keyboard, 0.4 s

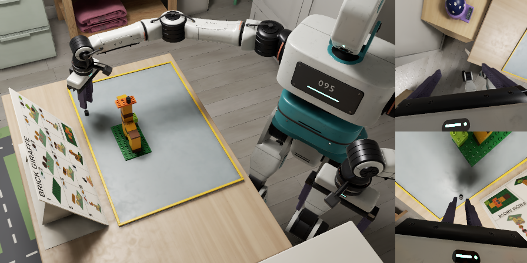R -330 1114 1032, -9 99 5, -39 1 -92, 26. L 370 908 483, 0 100 0, -81 0 58, 128. Base. Camera 1193, 5 77 63, 100 -6 0

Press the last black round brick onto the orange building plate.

R> a3 f18 w2 q1
